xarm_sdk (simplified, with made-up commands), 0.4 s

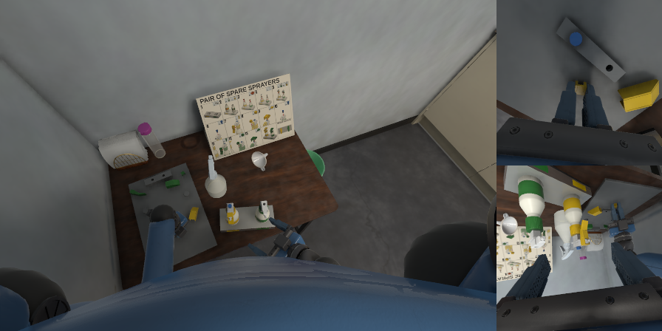R 249 -69 236, 59 58 -56, -70 71 0, 94. L 334 240 27, 0 0 -100, 74 -67 0, 15. Base. Camera 94 -6 990, 47 -5 -88, -10 -100 0
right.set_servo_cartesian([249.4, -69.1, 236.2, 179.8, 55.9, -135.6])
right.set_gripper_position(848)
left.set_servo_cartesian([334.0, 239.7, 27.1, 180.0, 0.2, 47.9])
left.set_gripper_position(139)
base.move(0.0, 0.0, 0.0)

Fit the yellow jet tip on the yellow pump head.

left.set_servo_cartesian([333.0, 236.9, 47.4, 180.0, 0.2, 45.4])
left.set_gripper_position(85)
base.move(-0.1, 0.1, 0.0)
